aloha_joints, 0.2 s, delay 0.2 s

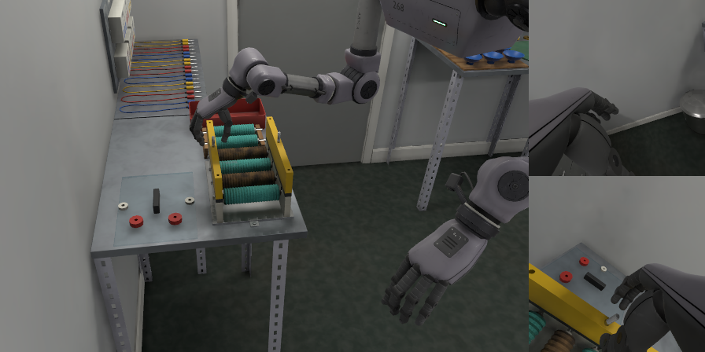R joints -7 0 115 -11 -72 18, 432 -303 170, 0 0 -100, 95 -32 0, 44, tips 15 17 124, 23 77 125, 5 76 125, -13 76 121, -34 77 109. L joints -39 62 132 17 -50 51, 355 387 235, 0 0 -100, -100 0 0, 96, tips 15 12 123, 26 -105 124, 5 -106 125, -16 -106 122, -40 -102 103. Torso joints 668. Base. Camera 840 729 836, -39 -71 -58, -88 47 2
[-0.673, 1.088, 2.312, 0.291, -0.881, 0.886, 1.00, 0.015, 0.012, 0.123, 0.026, -0.105, 0.124, 0.005, -0.106, 0.125, -0.016, -0.106, 0.122, -0.040, -0.102, 0.103, -0.123, 0.001, 2.006, -0.197, -1.265, 0.322, 0.46, 0.015, 0.017, 0.124, 0.023, 0.077, 0.125, 0.005, 0.076, 0.125, -0.013, 0.076, 0.121, -0.034, 0.077, 0.109, 0.668, 0.000, 0.000, 0.000]

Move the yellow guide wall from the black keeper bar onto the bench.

[-0.673, 1.088, 2.312, 0.291, -0.881, 0.887, 1.00, 0.015, 0.012, 0.123, 0.026, -0.105, 0.124, 0.005, -0.106, 0.125, -0.016, -0.106, 0.122, -0.040, -0.102, 0.103, -0.141, 0.001, 1.918, -0.205, -1.161, 0.345, 0.35, 0.015, 0.022, 0.124, 0.023, 0.072, 0.125, 0.005, 0.070, 0.125, -0.013, 0.072, 0.121, -0.033, 0.073, 0.109, 0.668, 0.000, 0.000, 0.000]
